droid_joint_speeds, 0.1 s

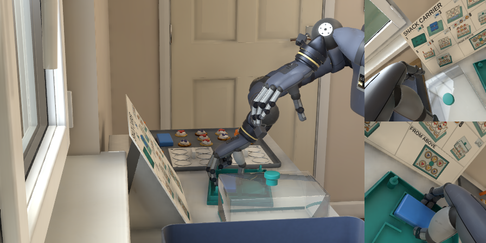R joints 67 1 -82 77 29 -92 89, 580 67 807, 0 0 -100, 96 -29 0, 45, tips 15 16 124, 24 76 125, 6 76 125, -10 43 56, -22 42 51. L joints 94 69 -73 111 74 -82 42, 534 321 1052, 0 0 -100, -100 0 0, 96, tips 15 12 123, 21 -106 124, 4 -106 125, -13 -107 122, -28 -104 102. Torso joints 627. Base. Camera 1061 1617 1411, -21 -94 -26, -98 22 0

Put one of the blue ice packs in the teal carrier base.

[0.00, 0.00, 0.00, 0.00, 0.00, 0.00, 0.00, 0.49, 0.000, -0.024, 0.000, 0.000, 0.022, 0.000, 0.001, 0.022, 0.001, 0.000, 0.000, 0.000, 0.000, 0.000, 0.000, 0.00, 0.00, 0.00, 0.00, 0.00, 0.00, 0.00, 0.00, 0.000, 0.000, 0.000, 0.000, 0.000, 0.000, 0.000, 0.000, 0.000, 0.000, 0.000, 0.000, 0.000, 0.000, 0.000, 0.000, 0.000, 0.000, 0.00]
